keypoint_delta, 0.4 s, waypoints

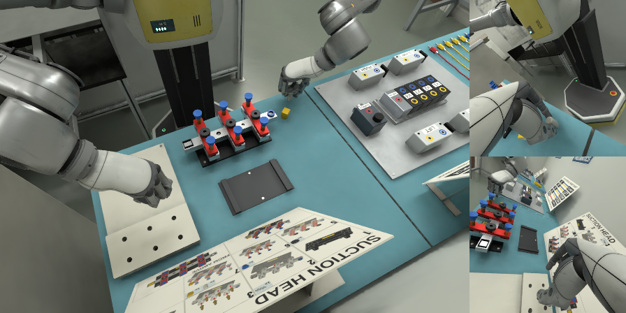R -172 489 208, 0 100 0, 100 0 -9, 27, tips 14 21 134, 16 80 135, 7 47 80, -11 44 72. L 176 610 598, 0 100 0, 100 0 -9, 4, tips 16 -35 134, 17 -63 135, 6 -47 80, -11 -43 71. Base. Camera 642, 0 86 51, 100 0 0

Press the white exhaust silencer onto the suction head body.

R500500500t500500500i500499500m500500500r500500500 L500499499496500501505500500t501483495i502516495m501500494r500500496 B500500500
